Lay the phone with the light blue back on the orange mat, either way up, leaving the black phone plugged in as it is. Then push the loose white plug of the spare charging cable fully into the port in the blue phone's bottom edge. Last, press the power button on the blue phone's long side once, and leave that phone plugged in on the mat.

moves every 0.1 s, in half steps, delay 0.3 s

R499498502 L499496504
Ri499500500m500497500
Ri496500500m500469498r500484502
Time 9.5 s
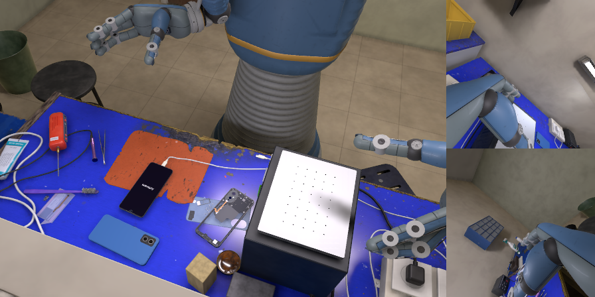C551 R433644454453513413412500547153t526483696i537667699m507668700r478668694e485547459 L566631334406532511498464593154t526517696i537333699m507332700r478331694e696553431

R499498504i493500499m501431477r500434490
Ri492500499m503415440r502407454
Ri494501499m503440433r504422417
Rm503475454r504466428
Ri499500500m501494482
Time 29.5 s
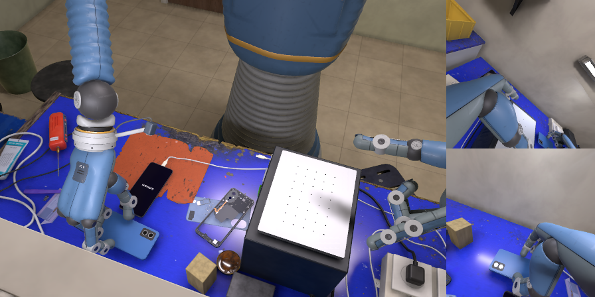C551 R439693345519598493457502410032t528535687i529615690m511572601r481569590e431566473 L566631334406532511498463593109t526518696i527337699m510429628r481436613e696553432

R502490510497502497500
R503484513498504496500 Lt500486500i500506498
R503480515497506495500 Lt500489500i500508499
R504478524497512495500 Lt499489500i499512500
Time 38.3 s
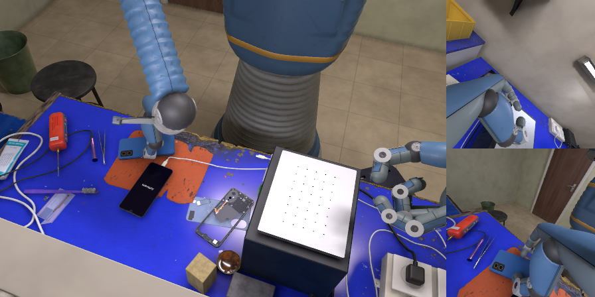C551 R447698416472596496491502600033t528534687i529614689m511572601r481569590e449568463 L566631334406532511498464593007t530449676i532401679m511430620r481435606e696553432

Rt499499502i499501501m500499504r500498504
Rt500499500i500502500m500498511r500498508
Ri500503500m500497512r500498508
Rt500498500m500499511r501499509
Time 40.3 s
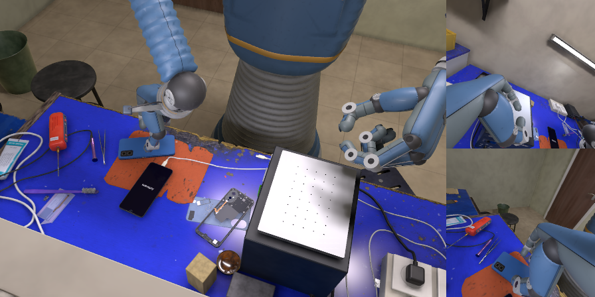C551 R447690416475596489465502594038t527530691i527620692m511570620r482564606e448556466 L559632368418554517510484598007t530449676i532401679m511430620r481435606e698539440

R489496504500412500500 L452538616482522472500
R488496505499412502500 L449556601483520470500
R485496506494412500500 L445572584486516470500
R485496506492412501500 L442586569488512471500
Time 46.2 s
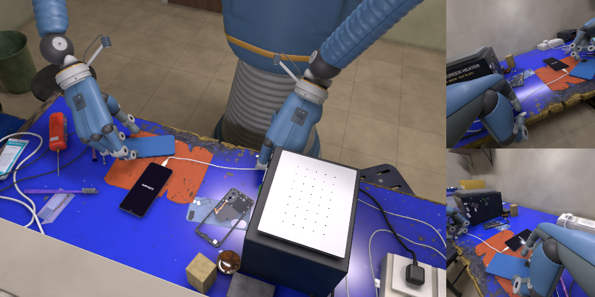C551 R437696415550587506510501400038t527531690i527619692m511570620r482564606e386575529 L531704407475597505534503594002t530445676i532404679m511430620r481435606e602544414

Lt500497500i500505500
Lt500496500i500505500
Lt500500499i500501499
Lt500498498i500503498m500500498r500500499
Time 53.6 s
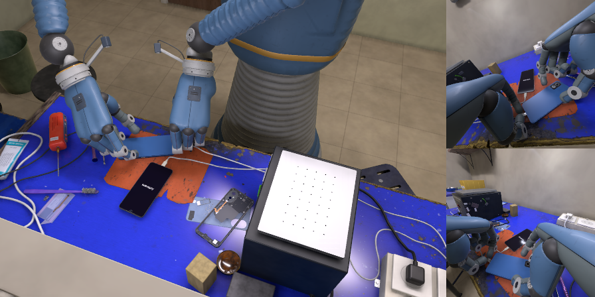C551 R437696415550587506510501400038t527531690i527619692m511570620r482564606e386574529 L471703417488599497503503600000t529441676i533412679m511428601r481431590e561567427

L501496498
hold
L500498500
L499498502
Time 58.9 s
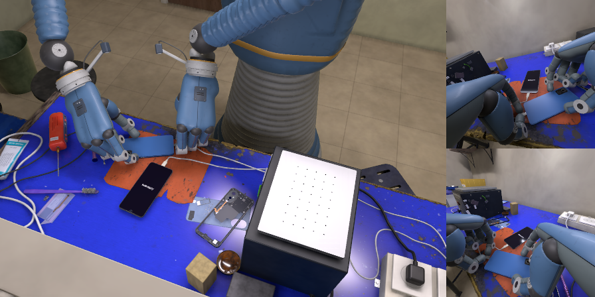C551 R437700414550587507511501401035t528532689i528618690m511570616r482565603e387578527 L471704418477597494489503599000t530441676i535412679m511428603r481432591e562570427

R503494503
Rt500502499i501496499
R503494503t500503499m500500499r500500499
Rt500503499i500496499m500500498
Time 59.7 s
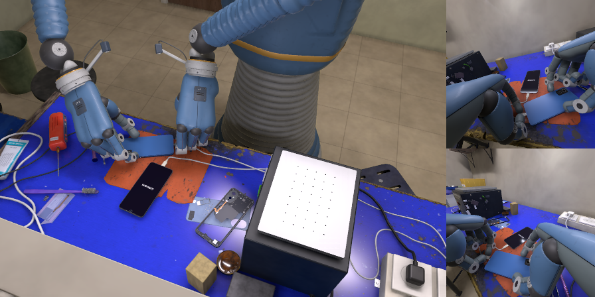C551 R437700415549587507511502401031t528535688i528615690m511570613r482565600e387577528 L470703418477597494489503599000t530441676i534412679m511428601r481431591e562570427

Rt501507498m500500498r500500498
Rt500508498i501493498
Rt500509498i501492498m500500498
Rt500509497i501491497r500500499
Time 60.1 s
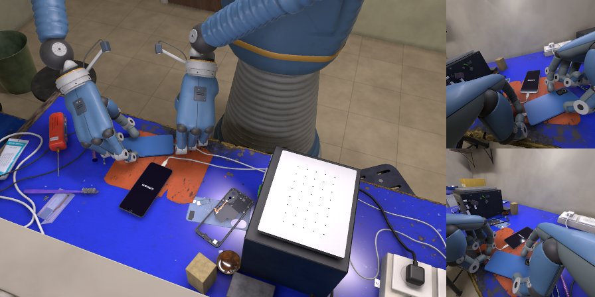C551 R437700415550587507511502401031t528535688i528615689m511570611r482566598e387577528 L470703418477597494489503599000t530441676i534412679m511428601r481431591e562570427

Rt501510497m500501498r500501498
hold
Rt501512497i502489497m500500498 L502496504
L499496504
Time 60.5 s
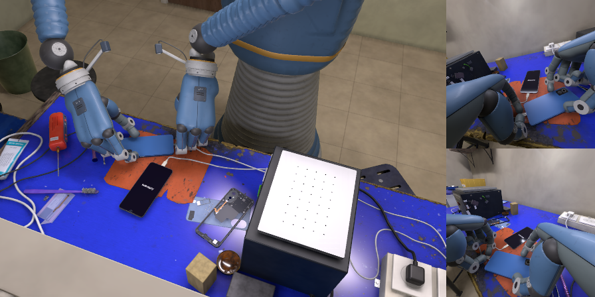C551 R437699415550587507511502401032t528535687i528615689m511570609r482566597e387577528 L470703418477597494489503599000t530441676i534412679m511428601r481431591e562570427

R504494501t501514496i502488496m500500498r500500498
R506494502 L497498503t505484492
R509494502t502515496i502486496m500501498r500501498 L496498502
R510496503
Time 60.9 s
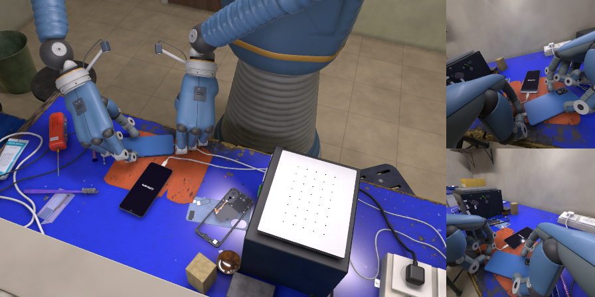C551 R437699415549587507511502401032t528535687i529615689m511570606r482567595e387577527 L470703418477597494489503599000t530441676i534412679m511428601r481431591e562570427

R512496502t502516495i502485495r500501499 L494496500
R513496503 L494496500
R513496503t503518495i502483495m500500498r500500498 L493496502
R515496504 L493496502
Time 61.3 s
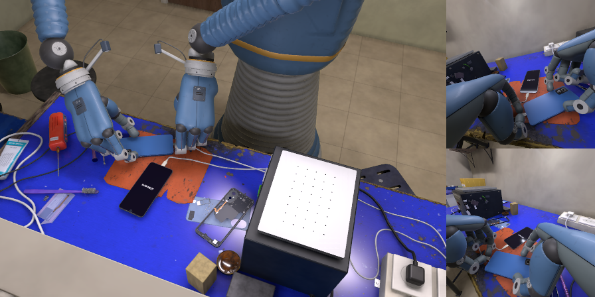C551 R437699415549587507511502401032t527535687i529615689m511571604r482568593e387577528 L470704418477597494489503599000t530440676i534412679m511428601r481431591e561570427

hold
Rt505519495i503482495m500501499r499501499
hold
hold
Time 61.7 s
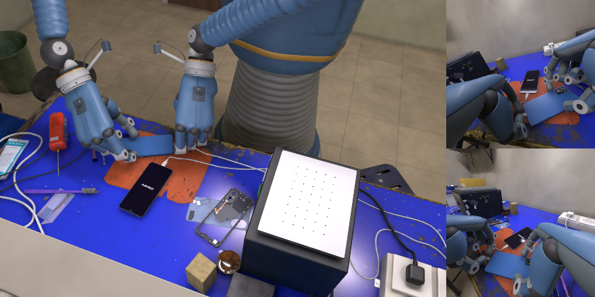C551 R437699414549587507511502401033t526535687i528615688m511572603r482568591e387576527 L470704418477597494489503599000t529440676i534412679m511428601r481431591e561570427

hold
hold
hold
hold
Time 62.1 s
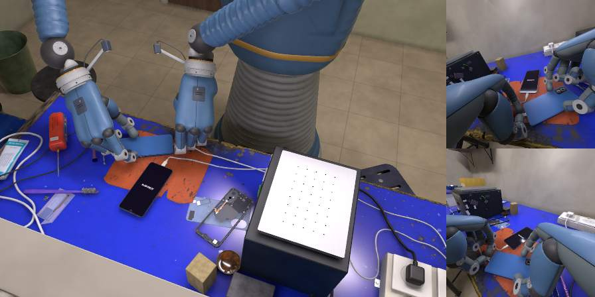C551 R437699414549587507511502401033t525535687i528615688m511572602r481569590e387576527 L470704418477597494489503599000t529440676i534412679m511428601r481431591e561570427

hold
hold
Rt506519495m500500499
hold
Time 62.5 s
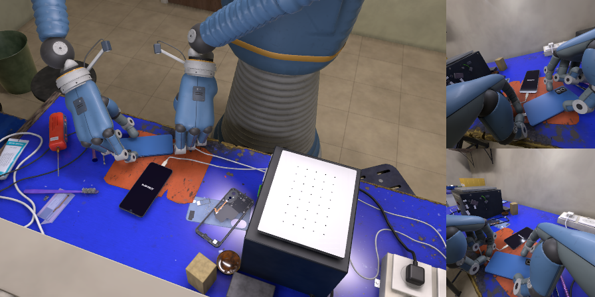C551 R437699414549587507511502401033t525535687i528615688m511572602r481569590e387576527 L470704418477597494489503599000t529440676i534412679m511428601r481431591e561570427

hold
hold
hold
hold
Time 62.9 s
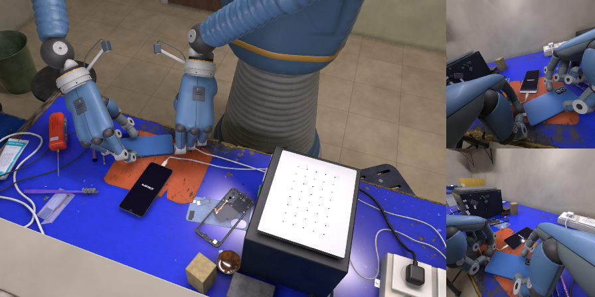C551 R437699414549587507511502401033t526535687i528615688m511572601r481569590e387576527 L470704418477597494489503599000t529440676i534411679m511428601r481431591e561570427

Lt507484493
Rt507519494i502483495
hold
hold
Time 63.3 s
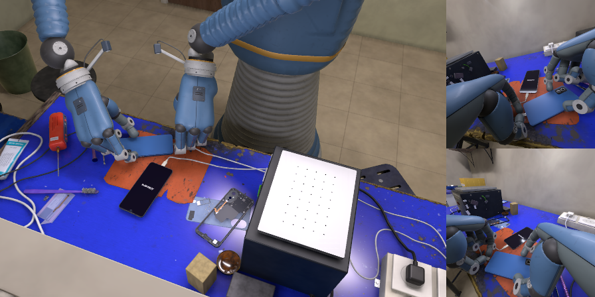C551 R437699414549587507511502401033t526535687i528615688m511572601r481569590e387576527 L470704418477597494489503599000t529440676i534411679m511428601r481431591e561570427

hold
hold
hold
hold
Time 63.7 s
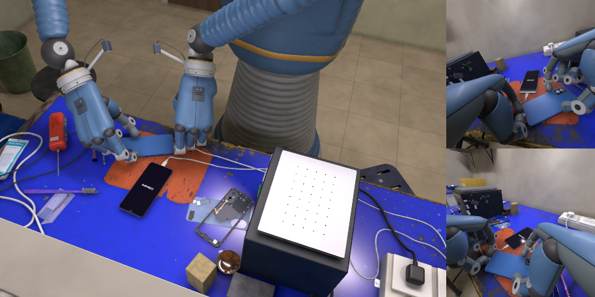C551 R437699415549587507511502401033t528534687i528615688m511572601r481569590e387576527 L469704418477597495489503599000t530440676i534411679m511428601r481431591e561570427

hold
hold
hold
hold
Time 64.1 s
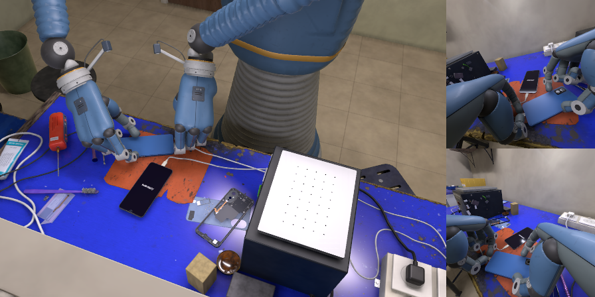C551 R437699415549587507511502401033t528535687i528615688m511572601r481569590e387576527 L469704418477597494489503599000t530440676i534411679m511428601r481431591e561570427

hold
hold
L496496505
R512496505
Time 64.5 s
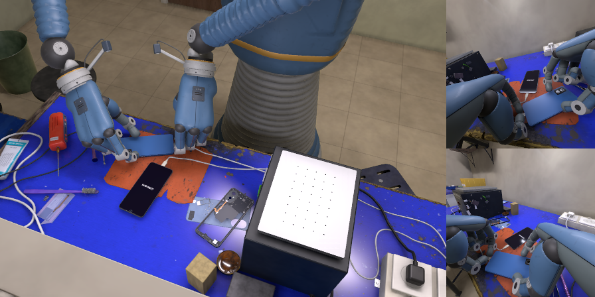C551 R437699415549587507511502401033t528535686i528615688m511572601r481569590e387576527 L469704418477597494489503599000t530440676i534411679m511428601r481431591e561570427

L493494505
hold
R513496506
hold
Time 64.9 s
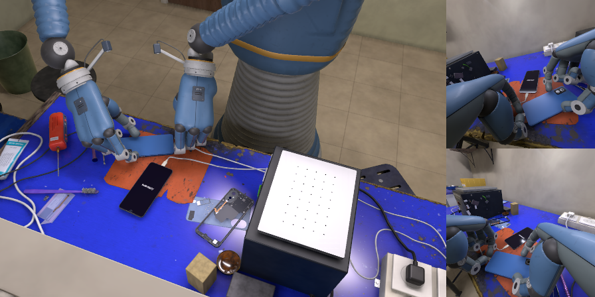C551 R437699415549587507511502401033t528534686i528615688m511572601r481569590e387576527 L469704418477597494489503599000t530440676i534411679m511428601r481431591e561570427

R513496503
hold
hold
hold
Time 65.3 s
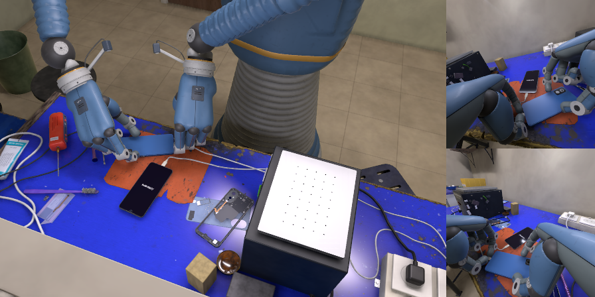C551 R437699415549587507511502401033t528534686i528615688m511572601r481569590e387576528 L469704418477597494489503599000t531440677i534411679m511428601r481431591e561570427

hold
hold
hold
hold
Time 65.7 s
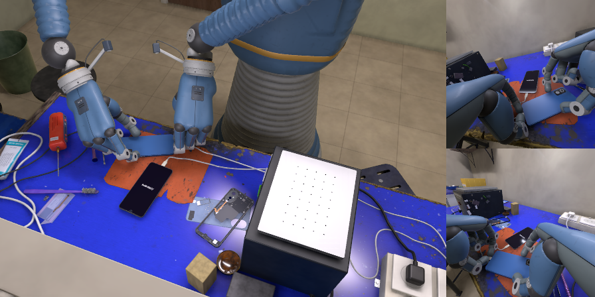C551 R438699415549587507511502401033t528534686i528615688m511572601r481569590e387576528 L469703418477597494489503599000t532440677i534411679m511428601r481431591e561570427

hold
hold
hold
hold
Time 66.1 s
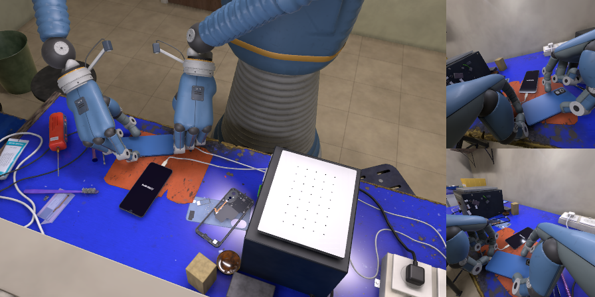C551 R438699415549587507511502401033t528534686i528615688m511572601r481569590e387576528 L469703418477597494489503599000t532440677i534411679m511428601r481431591e561570427

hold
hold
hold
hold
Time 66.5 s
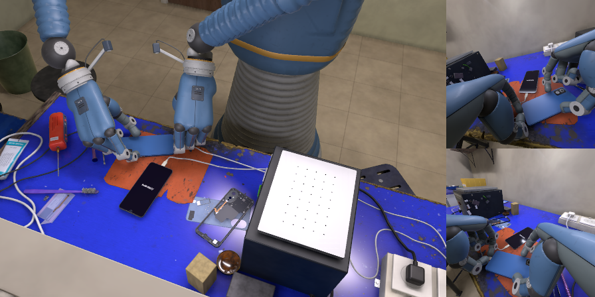C551 R438699415549587507511502401033t528534686i528615688m511572601r481569590e387576528 L469703418477597494489503599000t532440677i534411679m511428601r481431591e561570427

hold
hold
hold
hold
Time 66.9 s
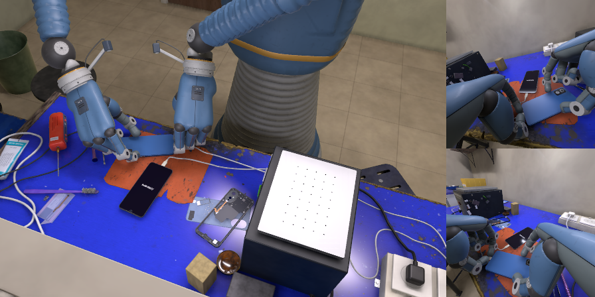C551 R438699415549587507511502401033t528534686i528615688m511572601r481569590e387576528 L469703418477597494489503599000t532440677i534411679m511428601r481431591e561570427

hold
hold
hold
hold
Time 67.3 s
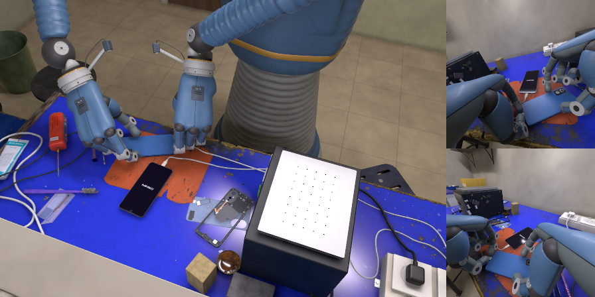C551 R438699415549587507511502401033t528534686i528615688m511572601r481569590e387576528 L469703418477597494489503599000t532440677i534411679m511428601r481431590e561570427

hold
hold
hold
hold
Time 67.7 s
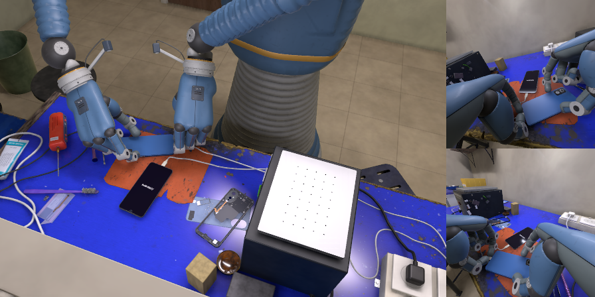C551 R438699415549587507511502401033t528534686i528615688m511572601r481569590e387576528 L469703418477597494489503599000t532440677i534411679m511428601r481431591e561570427

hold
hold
L495496503
R513496503 L493496502
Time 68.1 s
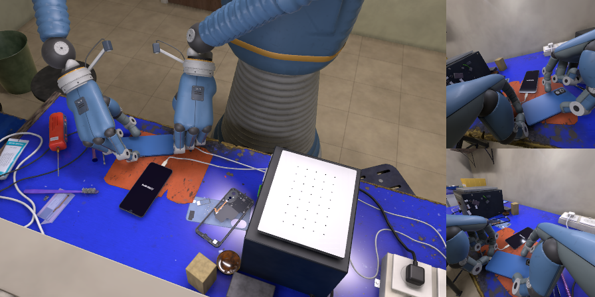C551 R438699415549587507511502401033t528534686i528615688m511572601r481569590e387576528 L469703418477597494489503599000t532440677i534411679m511428601r481431591e561570427

hold
R515496504 L492496501
hold
hold
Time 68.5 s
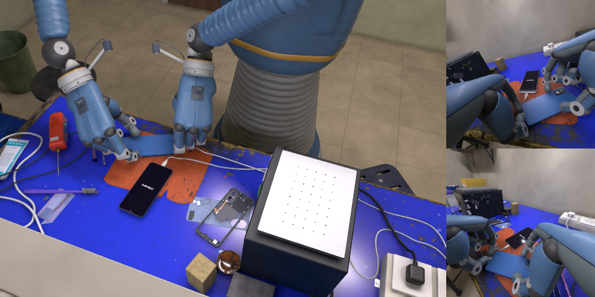C551 R438699415549587507511502401033t528534686i528615688m511572601r481569590e387576528 L469703418477597494488503599000t532440677i534411679m511428601r481431591e560570427

hold
R510498503 L496496502
R509498502 L499496502
R504498501 L502496501
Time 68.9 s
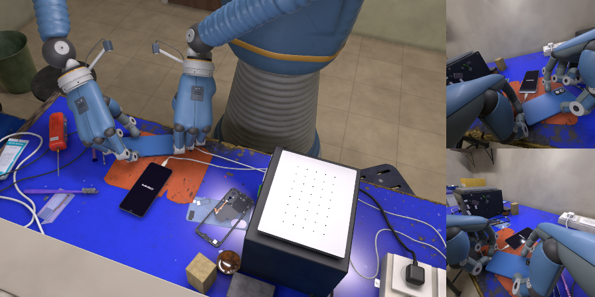C551 R438699415549587507511501401033t528535686i528615688m511572601r481569590e387576528 L469704418477597494488503599000t532440677i534411679m511428601r481431591e560571427

R502496501 L503496503
hold
L503498503
Rt502519495
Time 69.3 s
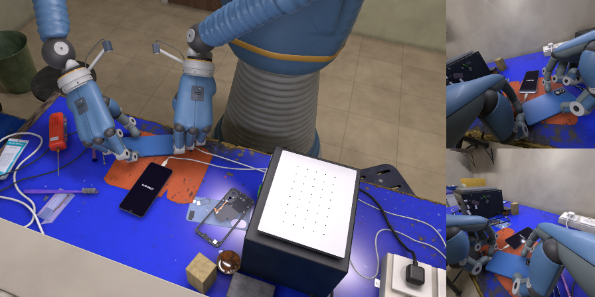C551 R437699415549587507511502401033t528534686i528615688m511572601r481569590e387576527 L469703418477597494489503599000t532440677i534411679m511428601r481431591e561570427

hold
hold
hold
Rt502512497i502489497 Lt502486493i501514492r500500499
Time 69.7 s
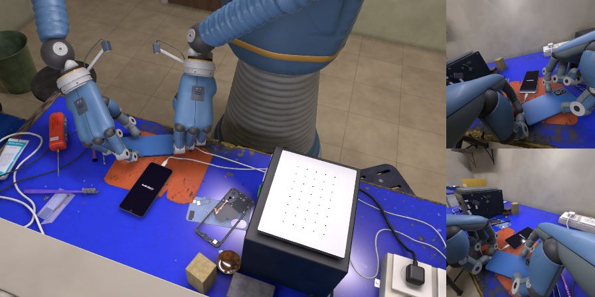C551 R437699415549587507512502401033t529534687i528615688m511572601r481569590e387577527 L469703418477597494489503599000t532440677i534411679m511428601r481431591e561570427

Rt500503499i500497499 Lt502488494i501512493
Rt500501501i500501502 Lt502489495i501510495
Rt499498505i499500504 Lt503490495i502509495
Rt497491509i499500506 Lt503491496
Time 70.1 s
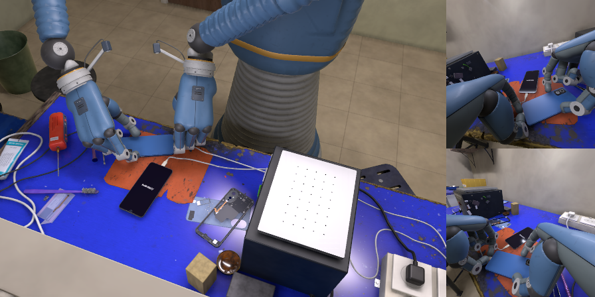C551 R437699415549587507512502401033t529534687i528615688m511572601r481569590e387577528 L469703418477597495489503599000t532441677i534411679m511428601r481431590e561570427

R502496501t499493509i499507509m500499504r500499503 L503496500i501508496
Rt499492506i499513508m500498510r501497509 Lt502492496
Rt496495502i499515505m500497512r501496510 Li501507496
Rt500494501i499516502m500499511r501497510
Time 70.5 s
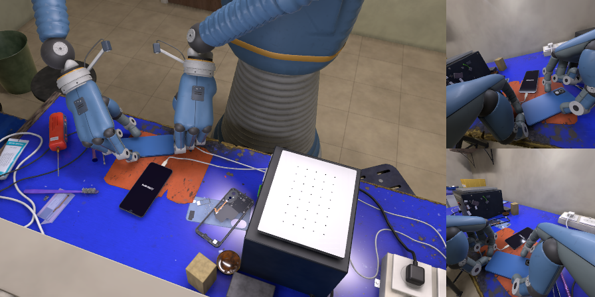C551 R437699415550587507511502401040t527528694i528616694m511572601r481569590e387577528 L469704418477597495489503599000t532441677i533411679m511428601r481431590e561570427

Rt499496500i498515501m500500508r500499507
Rt502497500i498513500m500501505r500500505
Rt501499500i498513500m500500503
hold
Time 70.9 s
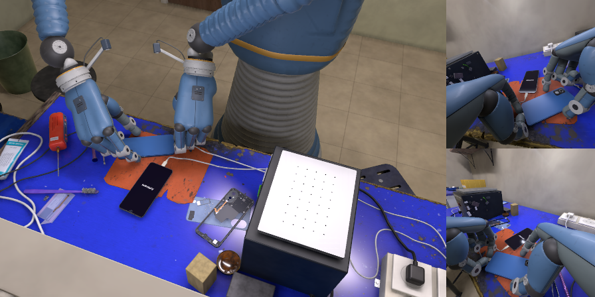C551 R437698415550587506511501401049t525523698i527625700m511569614r482565601e386576528 L469703418477597495489503599000t532441677i533411679m511428601r481431590e561570427

Ri498511499
Ri498510499m500500501
R504500501
R503496503i498509499
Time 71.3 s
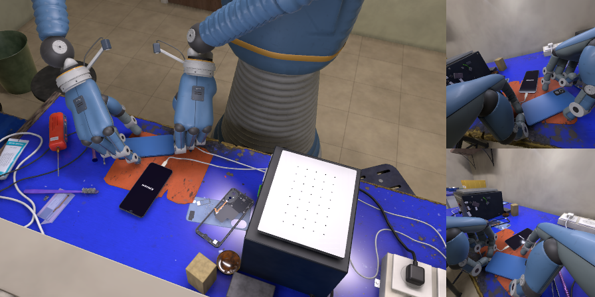C551 R437698415550587506511500401054t527520698i527630701m511570619r482565606e386577529 L469703418477597494489503599000t532441677i533411679m511428601r481431590e561570427

R503490503t500504500i500499500m500500499
R503488503t500508500i501490500m500500495r500500496
R506488502t501511500i502485500m500499495r500500495 L503494503
R507490501t500497500i500497500m500500499r500500499 L503492503498500499500t501493497
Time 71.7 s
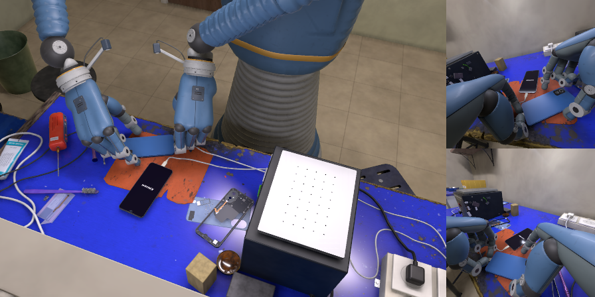C551 R437698415550587506511501401057t527520698i526637700m511570620r482565606e386577528 L469704418477597495489503599000t532441677i533411679m511428601r481431590e561570427

R510490503m500501504r500500504 L502488501500500497500
R512492502499502502500 L500484503501500496500
R515492504 L499482502501500496500
R515492504497502500500 L499480502501500493500
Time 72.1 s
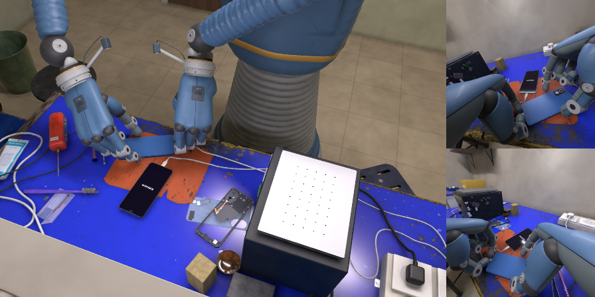C551 R438697415550587507511502401047t527525698i527627700m511569616r482565603e387575528 L469703418477597494489503599000t532441677i533411679m511428601r481431590e561570427

R515492504 L499478502501500493500
R513492503 L499478502501500493500
R513494503498502499500 L499478502500500494500
R512498502 L500480500500500494500
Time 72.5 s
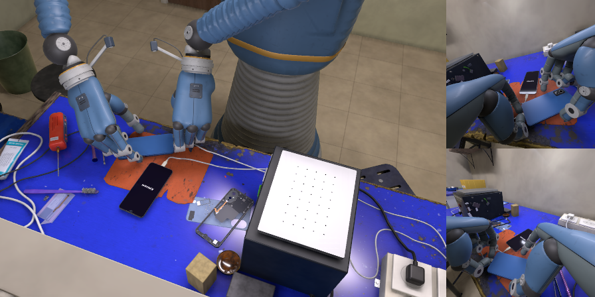C551 R439696415549587506510501401054t527520698i526629700m511570619r482565606e387574528 L469701418480598495489503599000t531441677i533411679m511428601r481431590e560569428

R509500502 L500484500
R506502502 L500488500500500497500
R503504503
R503506503
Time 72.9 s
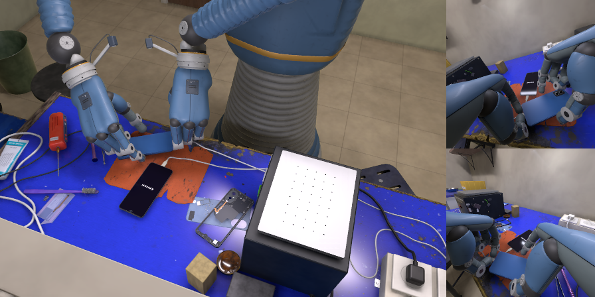C551 R441696415550587504509500400054t527520698i526629700m511570619r482565606e386574529 L469698418484599495489503599000t531441677i533411679m511428601r481431590e559566429

hold
R503502503 Lt500492496
hold
R502496501
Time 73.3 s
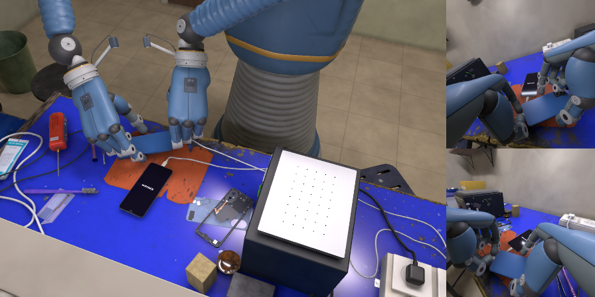C551 R442697415550587504509500400054t527520698i526629700m511570619r482565606e386575529 L468697418485599495489503599000t531441677i533411679m511428601r481431590e559566430

hold
hold
hold
hold
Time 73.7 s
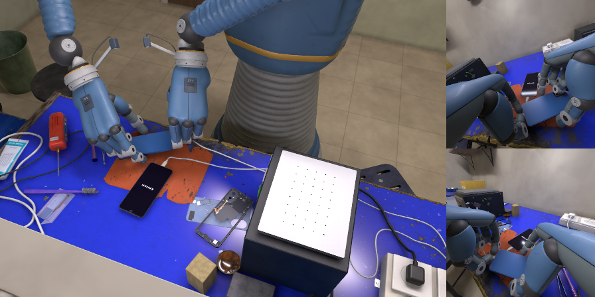C551 R442698415550586504509500400054t527520698i526629700m511570619r482565606e386576529 L468697418485599495489504599000t531441677i533411679m511428601r481431590e559566430

R504496501
R506494500
hold
R504494501
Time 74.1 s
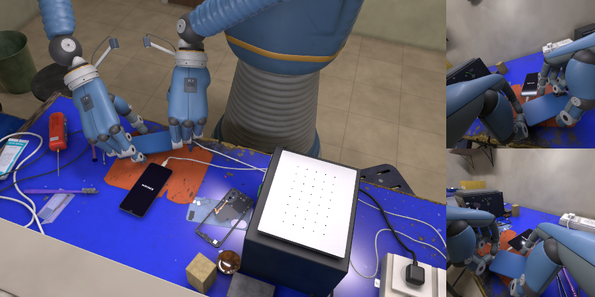C551 R441698415550587504509500400054t527520698i526629700m511570619r482565606e386575529 L468697418485599495489504599000t531441677i533411679m511428601r481431590e559566430

R503496503
hold
hold
Rt500503500i500499500
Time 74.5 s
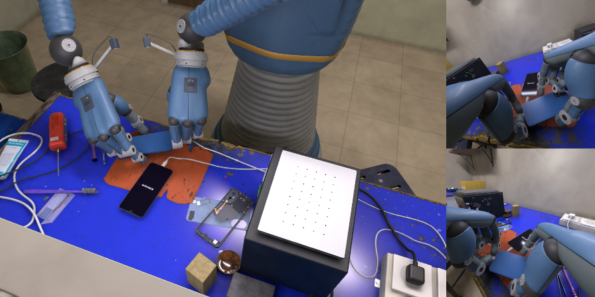C551 R442698415550587504509500400054t527520698i526629700m511570619r482565606e386575529 L468697418485599495489504599000t531441677i533411679m511428601r481431590e559566430

R502498501500498500500t500504500i500498500
R500500503500496500500t500507500i501495500m500499498r500500498
R499502502t500502500i500499500m500499500r500499500
R499502502t500504500i500497500m500500498r500500498
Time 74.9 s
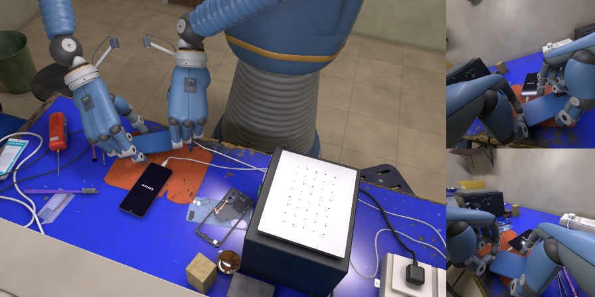C551 R442698415550587504509500400052t527522698i526629700m511570619r482565606e386575529 L468697418485599495489504599000t531441677i533411679m511428601r481431590e559566430

R499502502t499498500i499500500m500500501r500500501
hold
Rt498498500
hold
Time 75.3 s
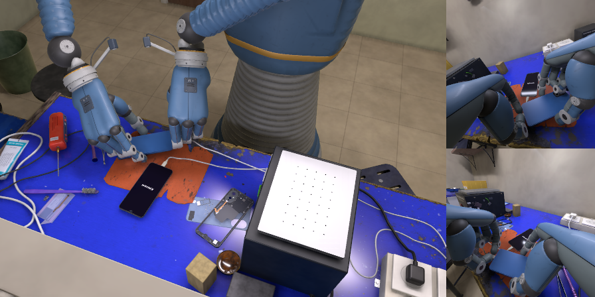C551 R442698415550586505511500401047t528525698i527626700m511570618r482565605e386576528 L468697418485599495489504599000t531441677i533411679m511428601r481431590e559566430

Rt497498500
hold
Rt499504496i500495493 Lt499493496
Rt499506493
